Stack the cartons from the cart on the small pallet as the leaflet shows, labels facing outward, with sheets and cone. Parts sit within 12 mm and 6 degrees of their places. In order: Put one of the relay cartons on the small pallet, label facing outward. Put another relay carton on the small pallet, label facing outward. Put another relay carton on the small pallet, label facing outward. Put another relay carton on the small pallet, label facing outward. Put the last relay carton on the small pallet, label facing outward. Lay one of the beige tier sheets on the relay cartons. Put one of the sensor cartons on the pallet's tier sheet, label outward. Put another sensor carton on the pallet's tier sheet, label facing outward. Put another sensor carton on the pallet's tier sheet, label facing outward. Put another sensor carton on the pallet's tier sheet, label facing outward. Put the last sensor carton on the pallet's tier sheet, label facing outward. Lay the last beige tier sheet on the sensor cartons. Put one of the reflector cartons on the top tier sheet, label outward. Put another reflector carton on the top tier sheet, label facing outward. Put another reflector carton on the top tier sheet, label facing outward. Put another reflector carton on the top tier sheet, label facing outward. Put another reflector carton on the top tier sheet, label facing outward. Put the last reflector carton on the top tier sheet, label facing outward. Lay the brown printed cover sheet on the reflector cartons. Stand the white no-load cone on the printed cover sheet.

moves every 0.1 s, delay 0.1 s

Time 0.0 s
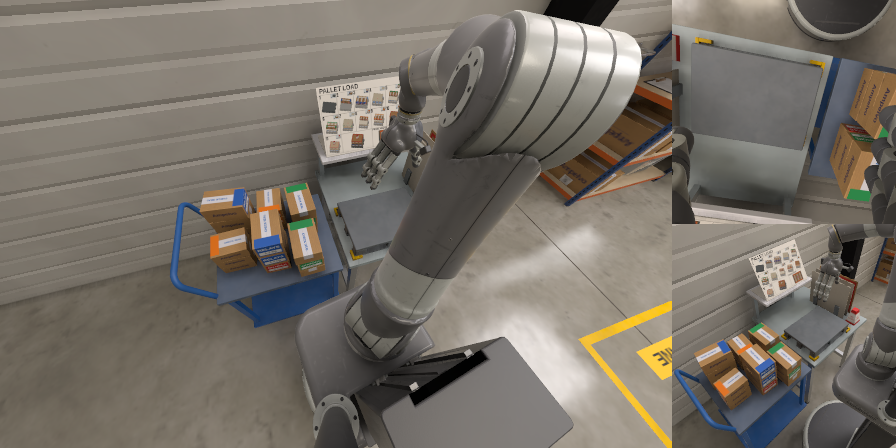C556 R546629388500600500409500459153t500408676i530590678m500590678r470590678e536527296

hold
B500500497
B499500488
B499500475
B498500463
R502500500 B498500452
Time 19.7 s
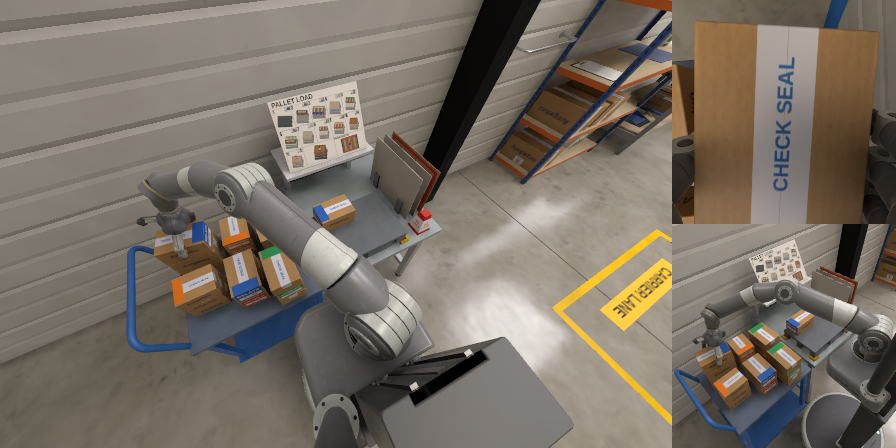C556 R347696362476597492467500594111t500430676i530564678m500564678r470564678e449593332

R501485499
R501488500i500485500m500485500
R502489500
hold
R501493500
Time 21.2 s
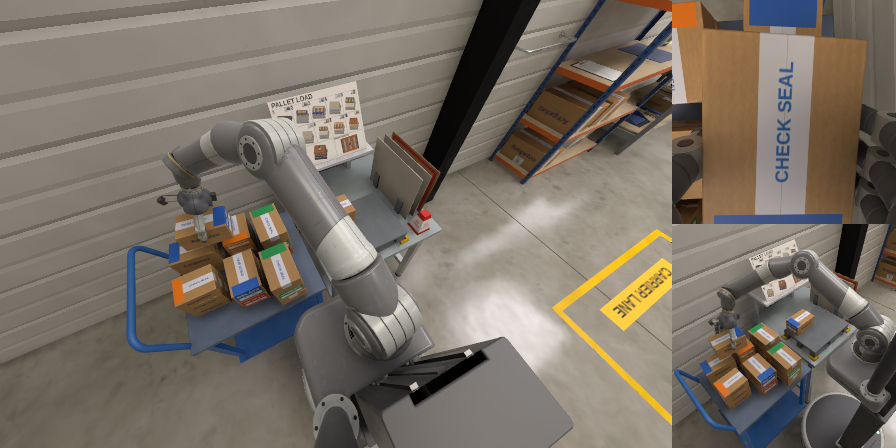C556 R374679372475596492465498594111t500429676i530563678m500563678r470563678e469570337

R565496525500499500500
R564497524500498500500
R564496524
R564497525500499499500
R564497525500499499500
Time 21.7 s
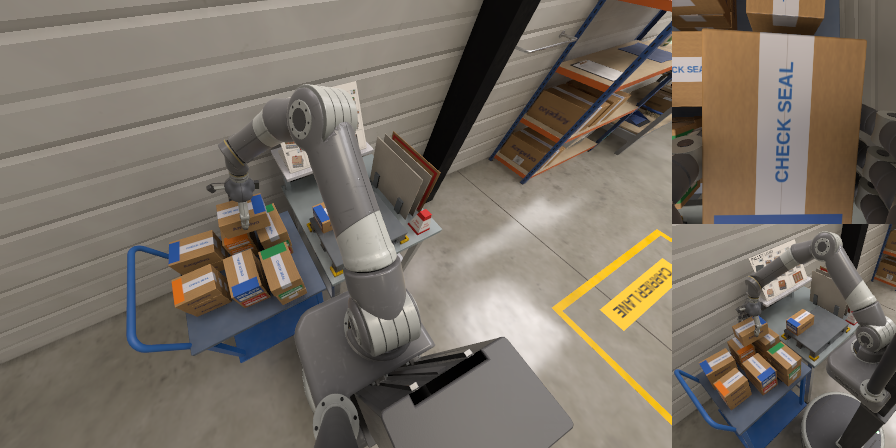C556 R409679386474596493463497593111t500429676i530563678m500563678r470563678e492559342

R564497525
R564496525500499500500e539496505
R564496525e539498505
R564497525500499499500
R563497524500499499500
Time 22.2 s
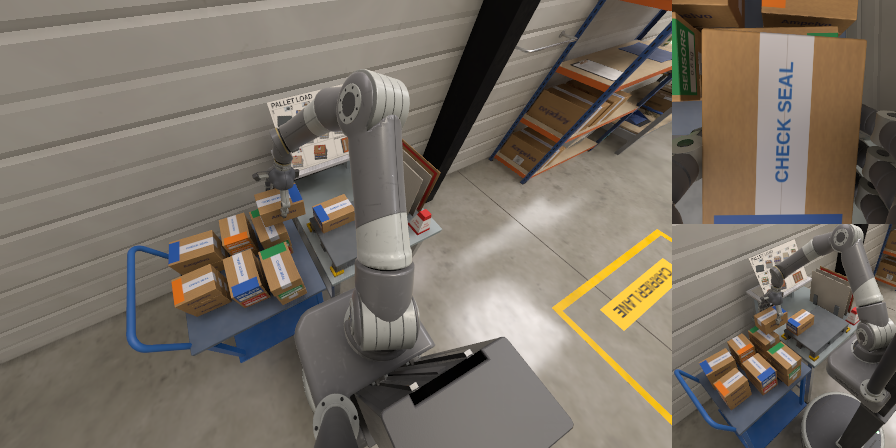C556 R440679398474596493461496592111t500429676i530563678m500563678r470563678e514555344

R563497524500499500500
R563496524500499500500
R564497525500499500500
R563497525501499500500
R563497525e531509502
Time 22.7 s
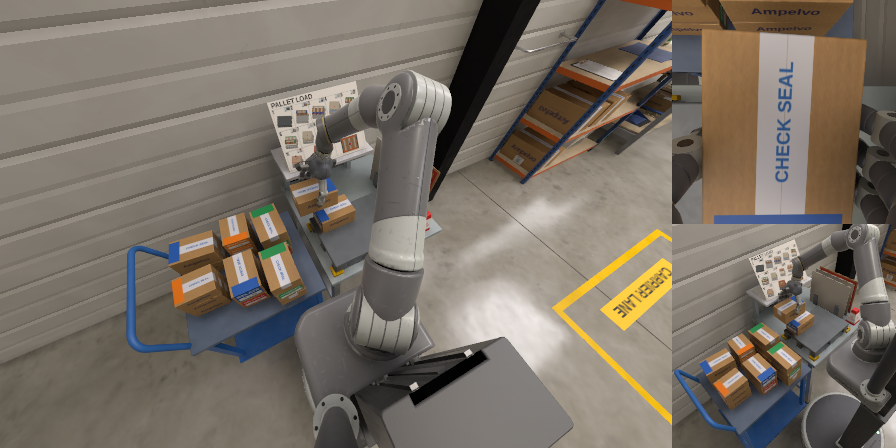C556 R478679413474596493459495591111t500429676i530563678m500563678r470563678e532556345

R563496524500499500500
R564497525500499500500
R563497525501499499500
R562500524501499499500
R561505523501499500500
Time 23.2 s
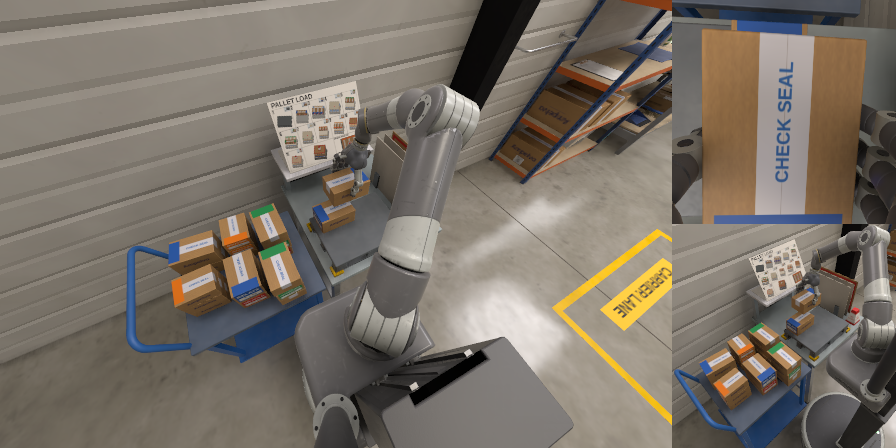C556 R513679427475597494456494590111t500429676i530563678m500563678r470563678e547563346

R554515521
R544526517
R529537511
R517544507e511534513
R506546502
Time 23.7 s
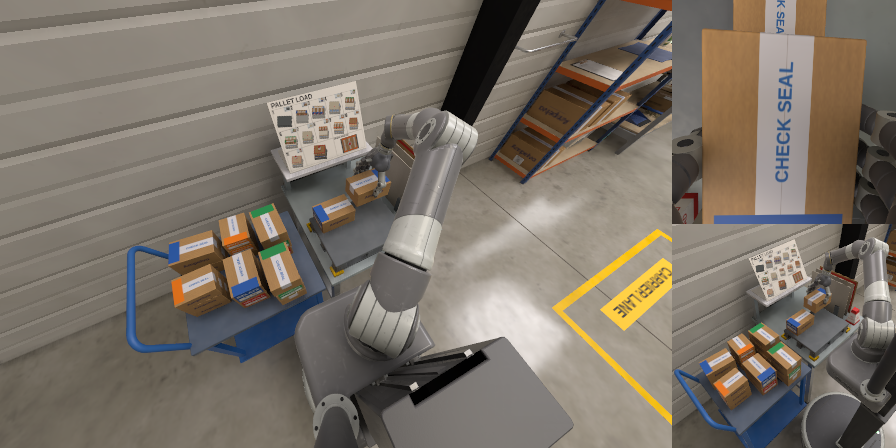C556 R536691436474596494456494589111t500429676i530563678m500563678r470563678e557578353

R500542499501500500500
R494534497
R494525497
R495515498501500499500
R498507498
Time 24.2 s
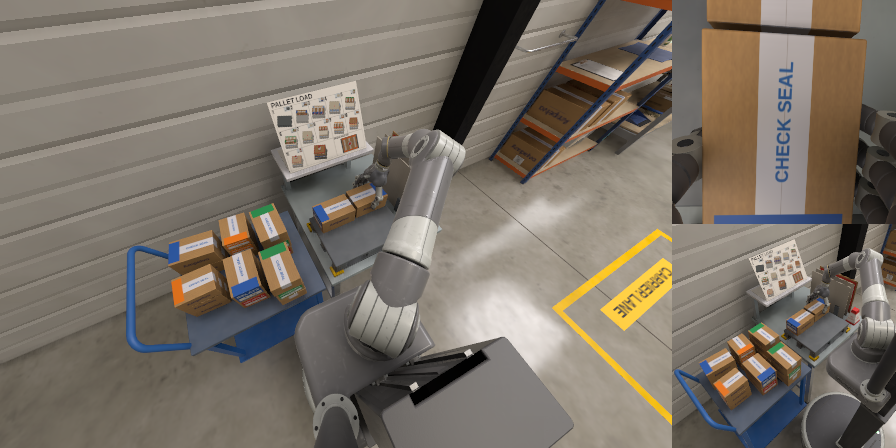C556 R537715436474596494455494589111t500429676i530563678m500563678r470563678e559592358

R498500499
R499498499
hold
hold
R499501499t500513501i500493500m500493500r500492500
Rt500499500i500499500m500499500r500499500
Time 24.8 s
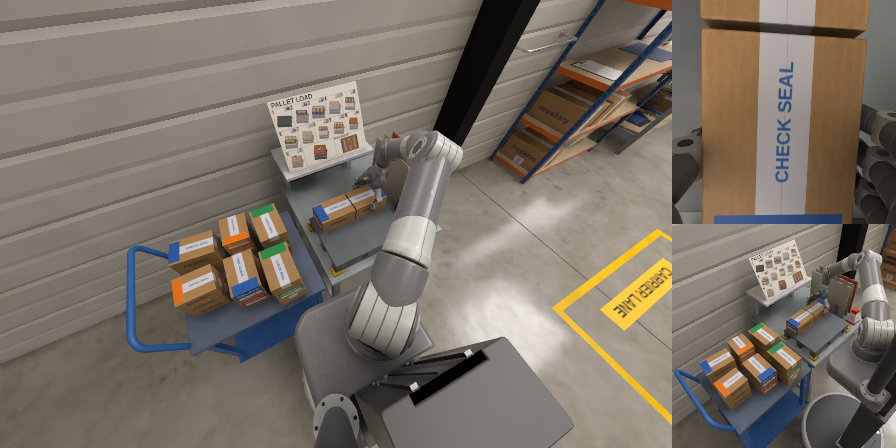C556 R536716436475597494455494589111t500429676i530563678m500563678r470563678e558594359

Rt500499500i500502500m500502500r500502500
Rt500498500i500503500m500503500r500503500
Rt500497500i500504500m500504500r500504500
Rt500494500i500507500m500508500r500508500
Rt500497500m500506500
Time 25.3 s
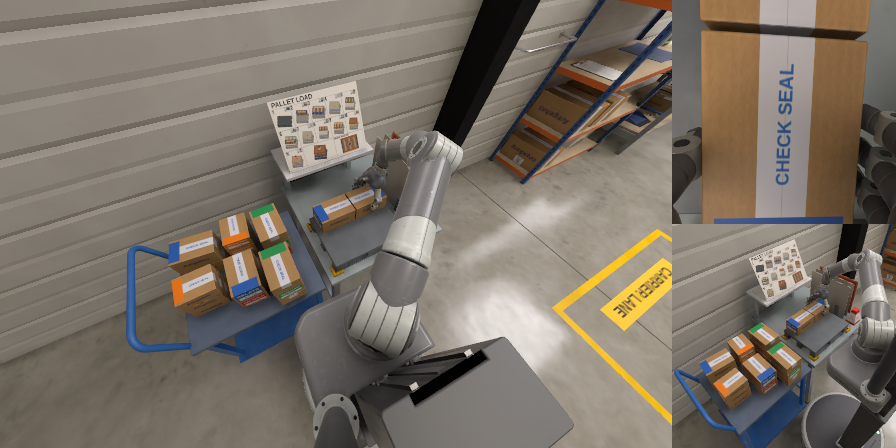C556 R536717436475597494455493589118t500426676i530567678m500567678r470567678e558594359

Rt500499500
Rt500502500r500501500
hold
R500497500t500496500i500506500m500506500r500505500
R500492500
R498484499
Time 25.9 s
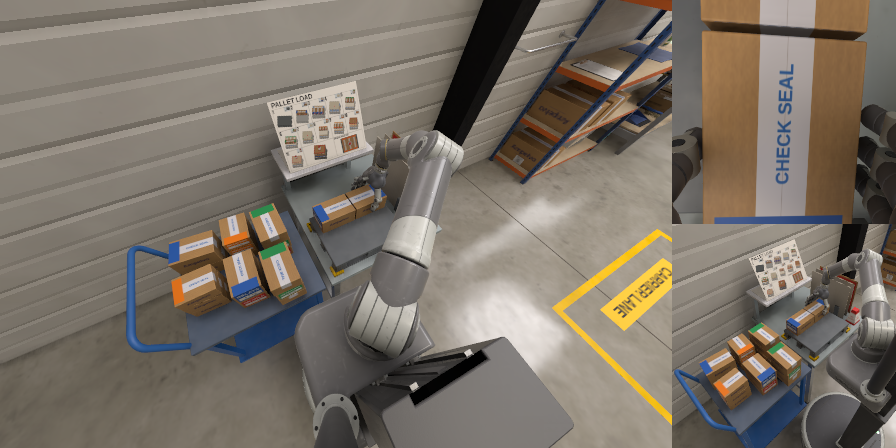C556 R536716436475597495455493589129t500423676i530575678m500575678r470575678e559593359

R494473497
R484464494
R472457489
R459458484499500500500
R448466479498501500500
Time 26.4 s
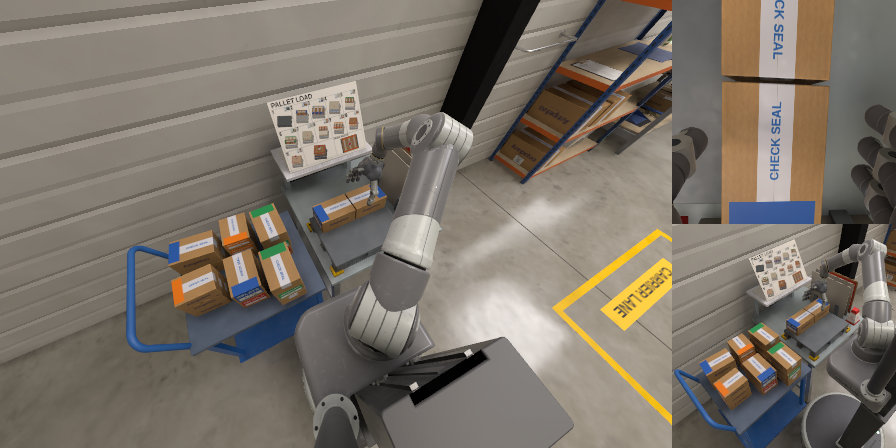C556 R527698432475597495456493589134t500420676i530578678m500577678r470577678e556580354

R441478476e478472492
R438488476499501500500e477479495
R439495476e474485497
R437499476499500500500e472489499
R437500475499501500500
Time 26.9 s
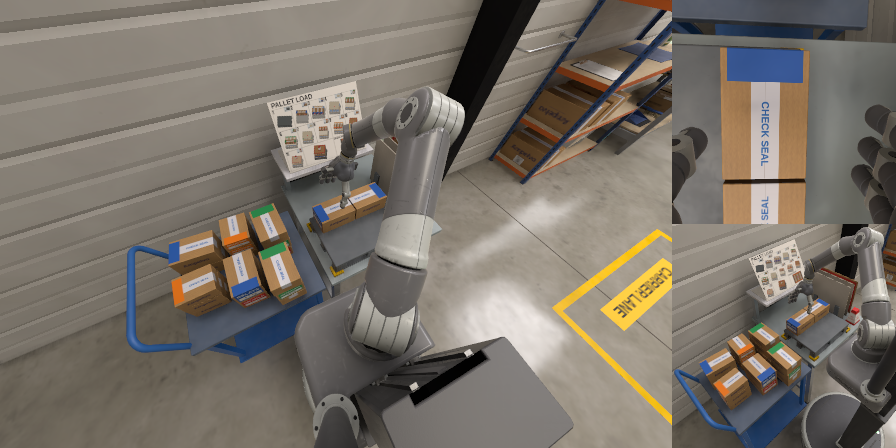C556 R494690420475597494457494590134t500420676i530578678m500577678r470577678e543565350

R438500475499501500500
R439499476
R438499476
R438500475499501500500
R438500475
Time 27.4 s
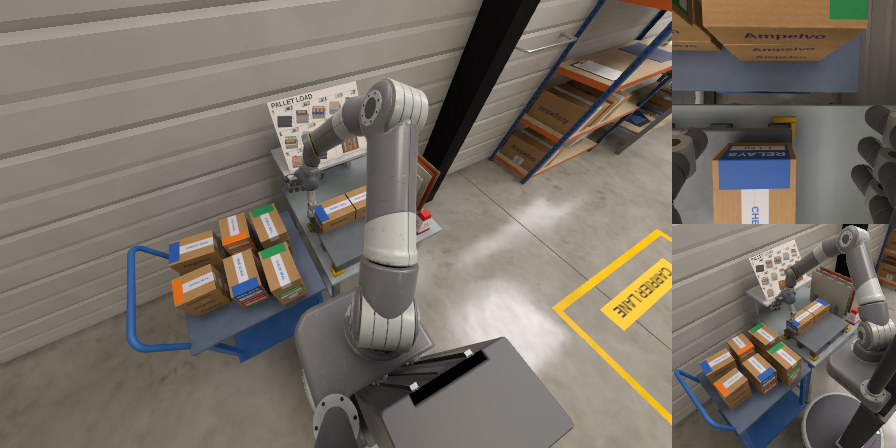C556 R460690406475597493458496591134t500420676i530578678m500577678r470577678e525561350

R438499476
R438499476500501501500e466503499
R438500475499501500500e465506498
R438500475499501500500
R438500475
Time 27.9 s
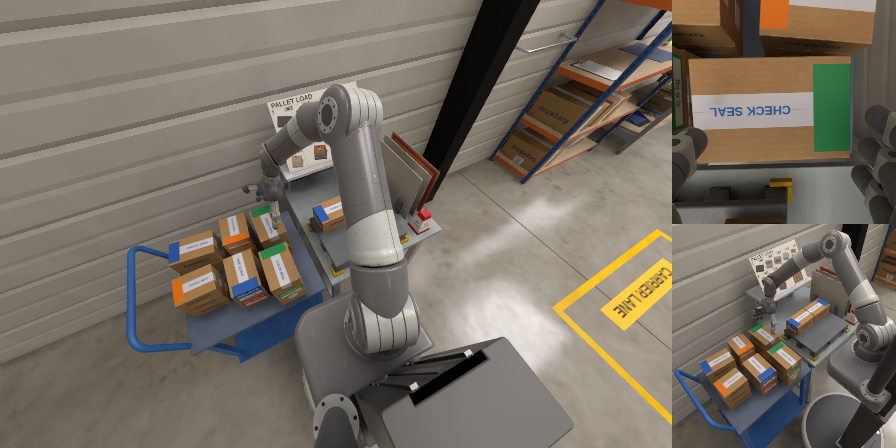C556 R425690393476597492460498592134t500420676i530578678m500577678r470577678e504562349

R438500476500501500500
R439501476
R438503475500501501500
R438504476
R438504476500501500500
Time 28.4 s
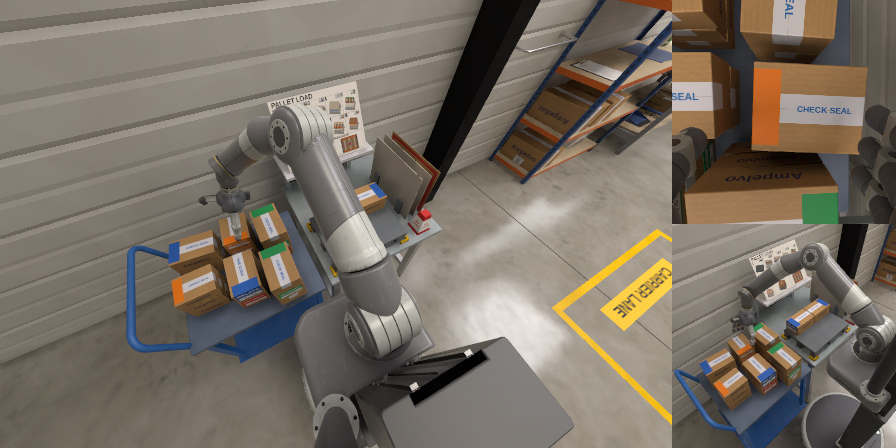C556 R391691379476597491462499592134t500420676i530578678m500577678r470577678e481568345

R438504476
R438505475500501501500e460528487
R442505476e463530486
R449504480e465531485
R458504484500501501500
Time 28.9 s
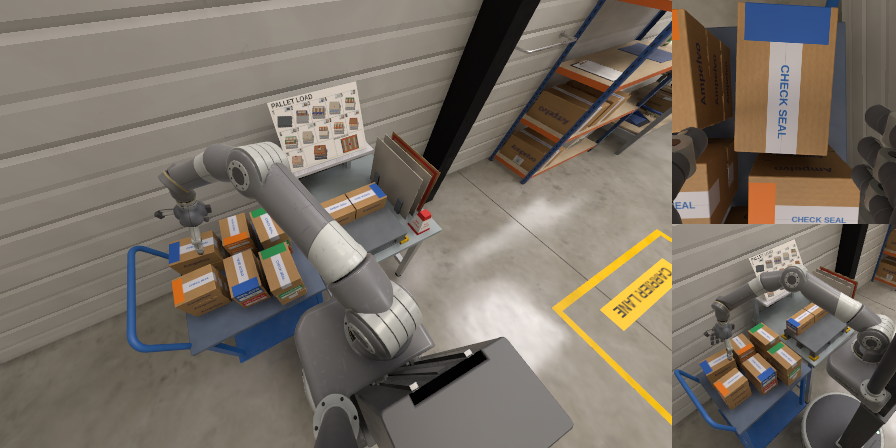C556 R358693366476597490463500593134t500420676i530578678m500577678r470577678e458583337

R471503489
R484502494
R493501498
R498501500
hold
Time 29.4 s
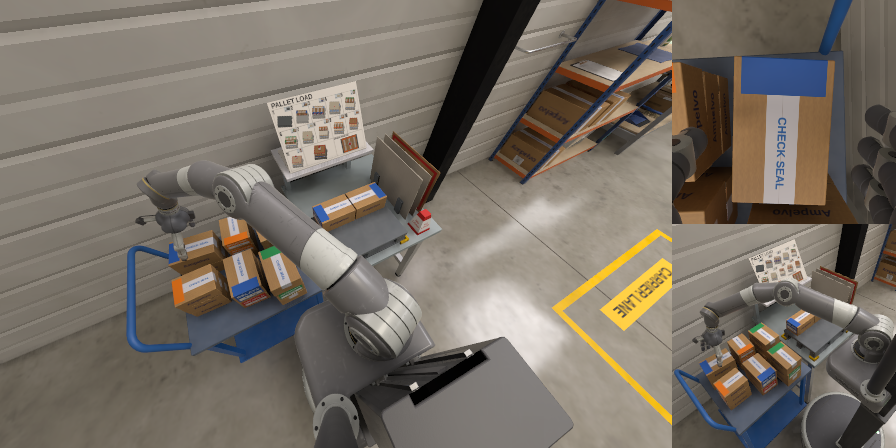C556 R347695362476597491464500593134t500420676i530578678m500577678r470577678e448594332

R500500500500500500500
hold
hold
R502503500
R502508500500499500500
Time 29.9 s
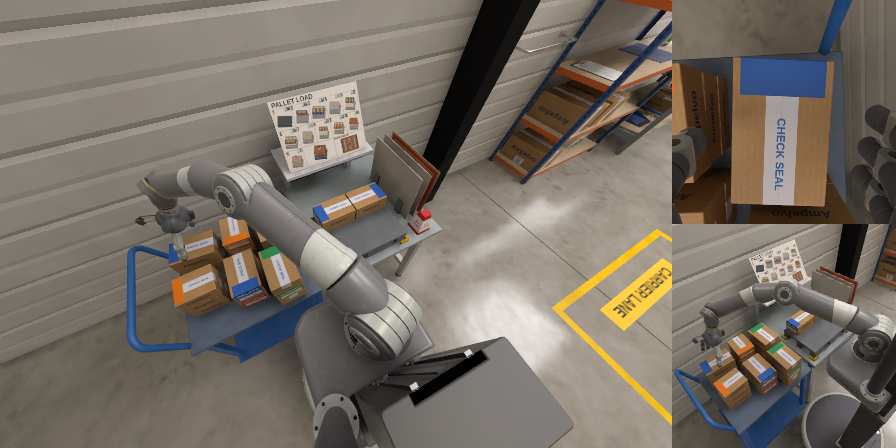C556 R346695362476597491464500593134t500420676i530578678m500577678r470577678e448594332

R501516500
R500524500
R501531500
R500533500
R500530500
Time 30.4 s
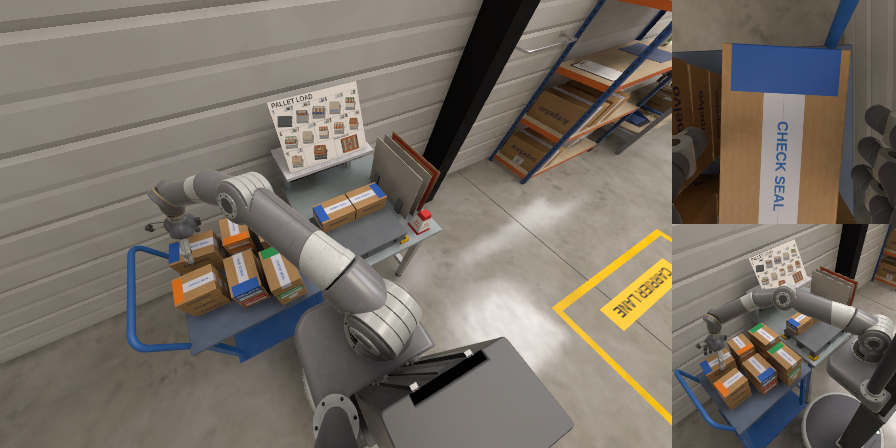C556 R347707362476597490463500593134t500420676i530578678m500577678r470577678e447600333

R500524500
R500516500
R500510500t500506500i500496500m500496500r500496500
Rt500514500i500488500m500488500r500488500
Ri500488500m500488500
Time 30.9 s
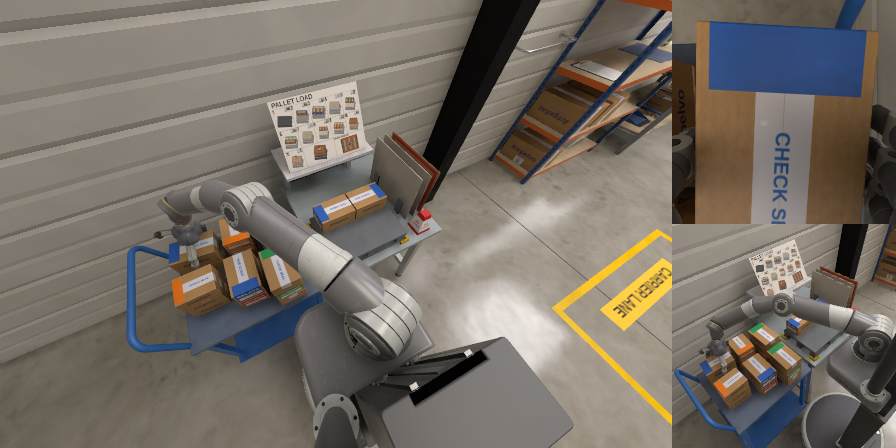C556 R347717362476597490463500593133t500421676i530577678m500577678r470576678e445608333

Ri500488500m500488500r500488500
Rt500493500i500488500m500488500r500488500
Rt500498501i500498500m500499500r500499500
Rt500510503i500497501m500497501r500497501
Rt500524502i500495501m500495501r500495501
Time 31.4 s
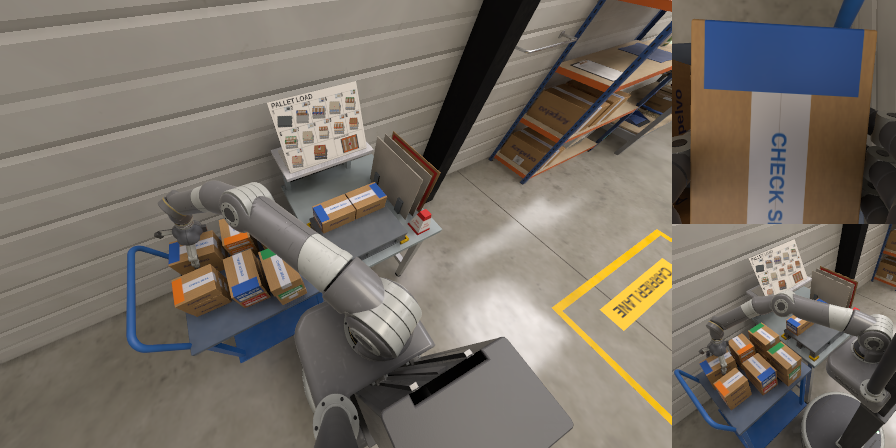C556 R347717362476597490463500593116t500425676i530564678m500564678r470564678e446608333

Rt500525502i500491501m500491501r500491501
Rt500525500i500485500m500485500r500485500
Rt500523500i500484500m500484500
R500497501
R500495501m500485500
R500491501
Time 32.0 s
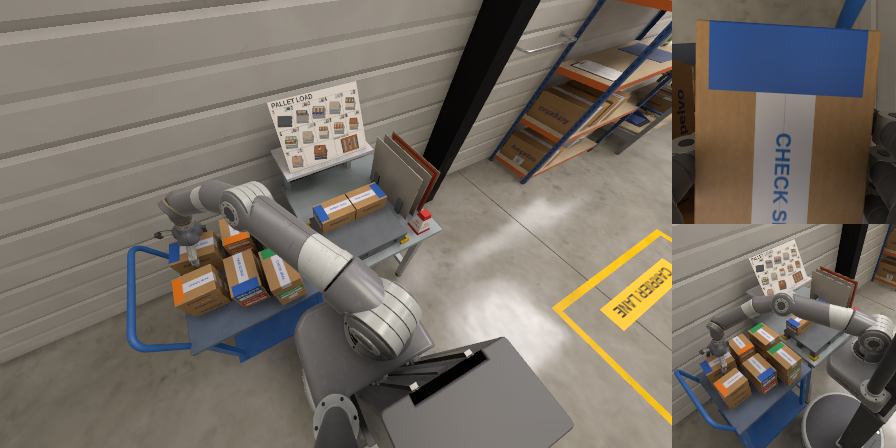C556 R347717362476597491463500593111t500431676i530564678m500564678r470564678e446607333

R500487501
R500484500
R501485500
R501485500
R501488500
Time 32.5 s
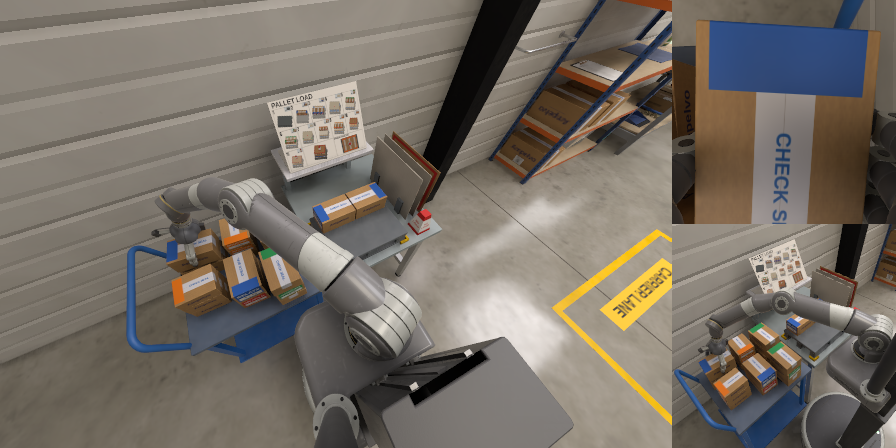C556 R347713362476597490463500593111t500431676i530564678m500564678r470564678e446605333

hold
R501496500
hold
hold
hold
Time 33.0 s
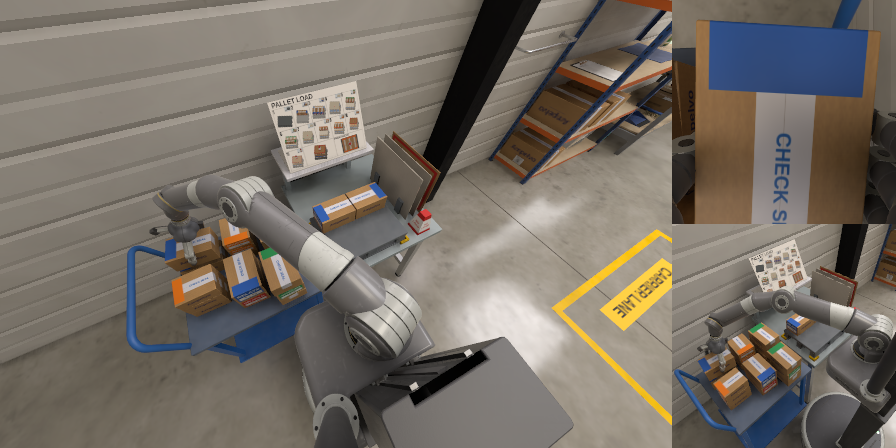C556 R347711362476597490463500593111t500431676i530564678m500564678r470564678e446603333

hold
hold
R502495499
hold
R501495500
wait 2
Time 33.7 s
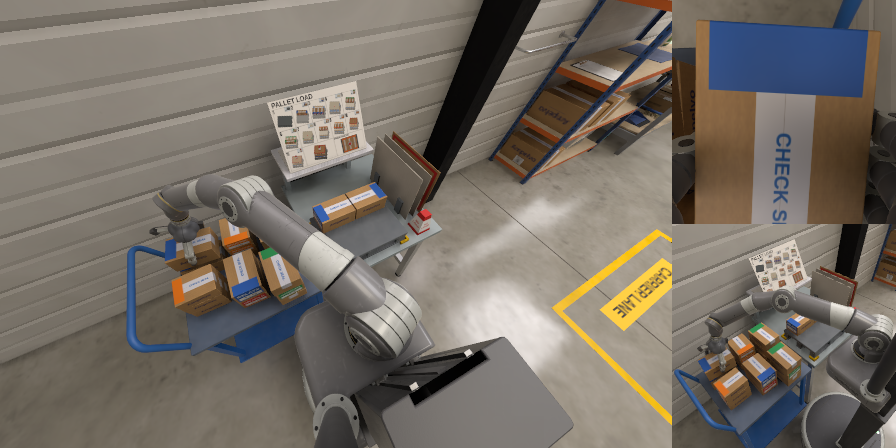C556 R347711362476597490463500593111t500431676i530564678m500564678r470564678e447603333

R501491500
R501485500
R502474500
R505465501500499500500
R514455502500497500500
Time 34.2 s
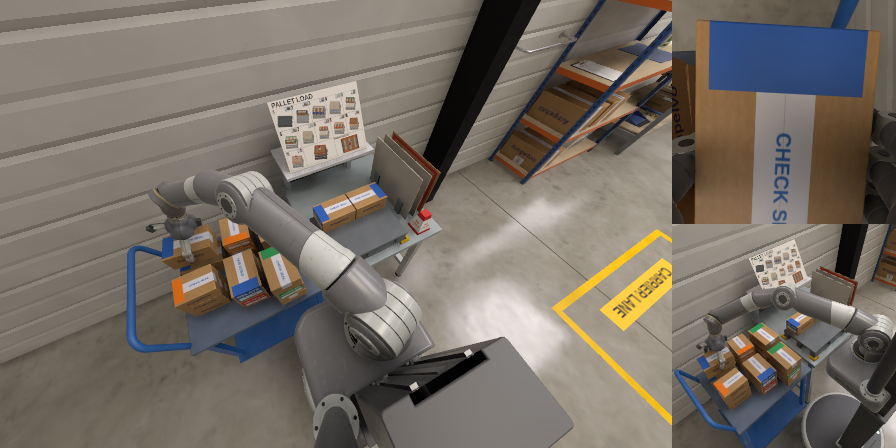C556 R348704362476597491463500593111t500431676i530564678m500564678r470564678e448599332

R525451504500494500500
R539455507500490500500e533456513
R551465508499487500500
R560477510499485499500
R565486510499484499500
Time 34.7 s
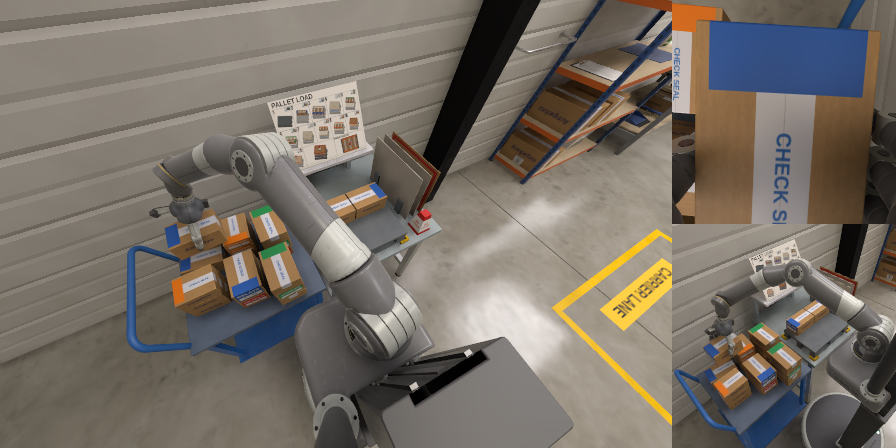C556 R366684365477597487448499585111t500431676i530564678m500564678r470564678e462578337

R567493509499483499500
R567496510499483499500
R566497510498483499500
R566498510498483499500e542489512
R566497510499483499500e542490510
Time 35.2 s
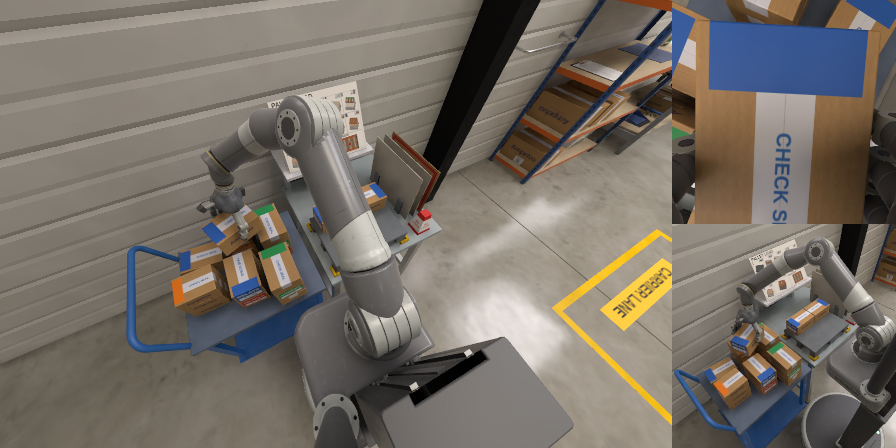C556 R402682370482597481424499564111t500431676i530564678m500564678r470564678e486564344

R567497510499483499500
R566497509499484499500
R566498510499484499500
R566498510499483499500
R566498510499483499500
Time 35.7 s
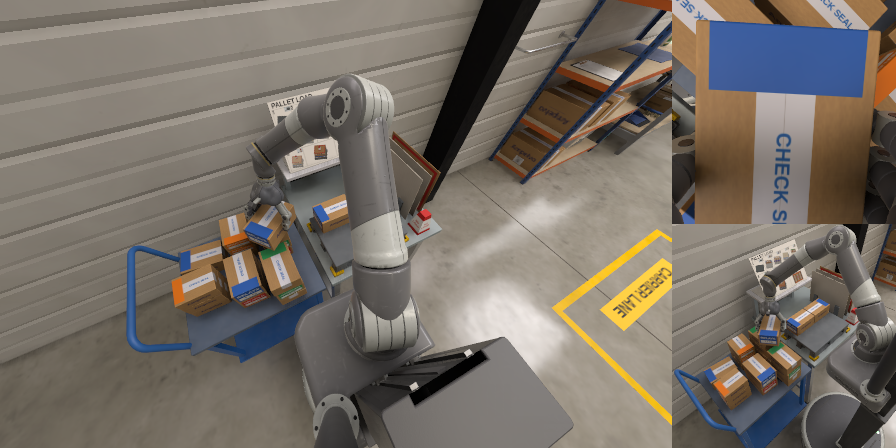C556 R438682376489597477407499537111t500431676i530564678m500564678r470564678e508557346

R566497509499483499500
R566497509499484499500
R566498510500484499500
R566498510500483499500
R565497509499483499500e529498494
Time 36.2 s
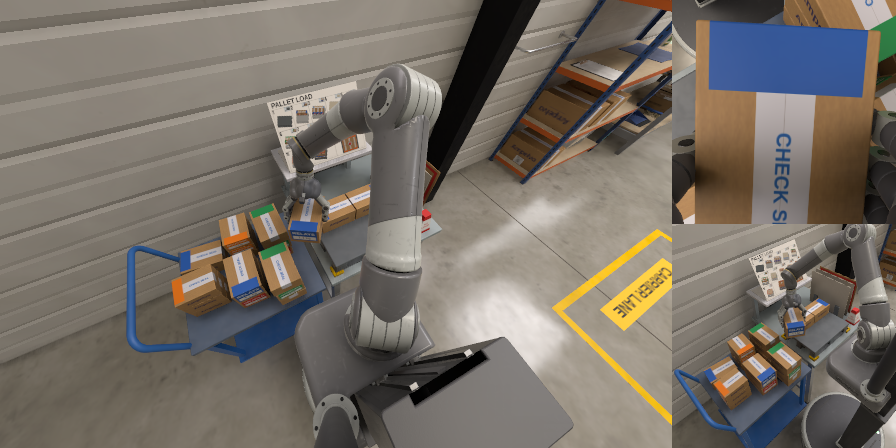C556 R474682381497597475400499506111t500431676i530564678m500564678r470564678e526553343

R565497509499484499500
R566498509499484499500
R565498510500484499500
R564502510500484499500
R562507509500484499500
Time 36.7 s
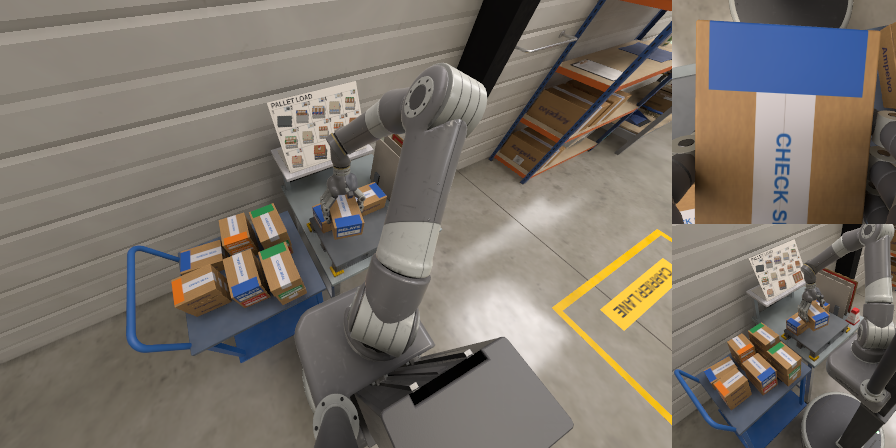C556 R509682386505597475403499474111t500431676i530564678m500564678r470564678e541552338

R553516508500486499500
R543526506500489499500
R528537504500493499500e515523516
R516545503501496499500
R505545502
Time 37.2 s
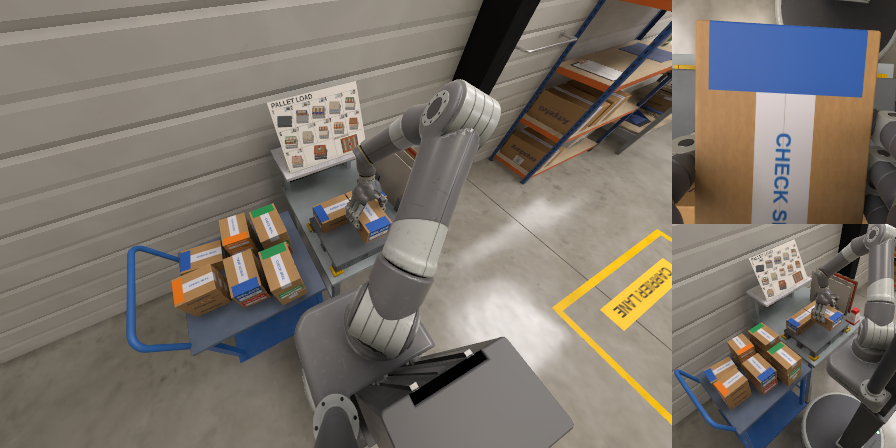C556 R533698390511597476411499455111t500431676i530564678m500564678r470564678e552559341

R499540502
R496532503
R496524504
R498514503
R498507501
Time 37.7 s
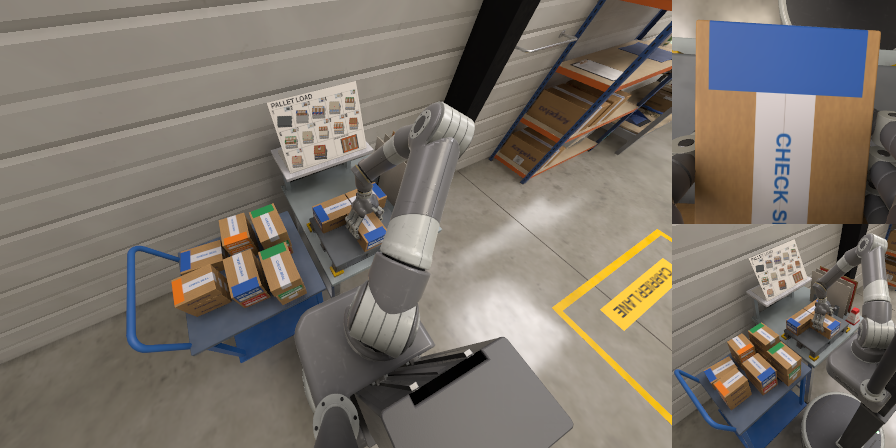C556 R533718391512597477411500454111t500431676i530564678m500564678r470564678e552573352

R499501501
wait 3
R499499499t500511501i500492501m500493501r500493501
Rt500501500i500500501m500500501r500500501
Rt500499500i500502500m500502500r500502500
Rt500498500i500503500m500503500r500503500
